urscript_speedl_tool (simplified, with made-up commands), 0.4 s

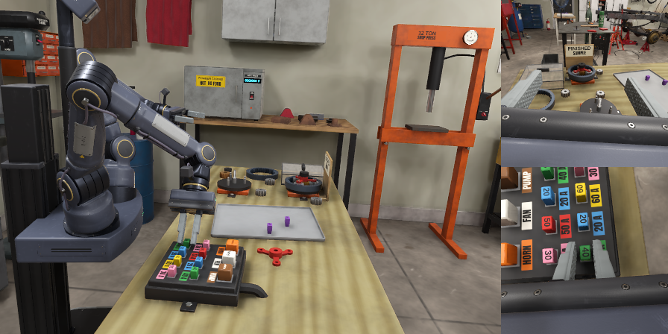R -134 411 860, -5 78 -62, -100 0 8, 21. L -208 207 1551, 97 7 -25, -25 6 -97, 110. Base. Camera 472, 1 25 97, 100 -5 0

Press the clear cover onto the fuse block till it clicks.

right: speedl(in_tool([0.015, 0.000, -0.017, 0.00, 0.00, 0.00]), a=5)
right: rq_move(191)
left: speedl(in_tool([0.000, 0.000, 0.001, 0.00, 0.00, 0.00]), a=5)
left: rq_move(0)
set_base([0.000, 0.000, 0.000])
